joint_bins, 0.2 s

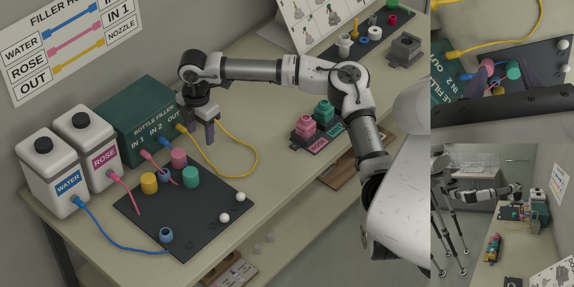R joints 58 103 -93 80 -76 90 -54, 803 -174 126, 0 0 -100, -97 24 0, 55. Torso joints 631. Base. Camera 32 884 1426, 40 -58 -72, -86 -51 -7

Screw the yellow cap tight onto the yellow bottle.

106 126 125 115 126 127 137 129 128 128 128 128
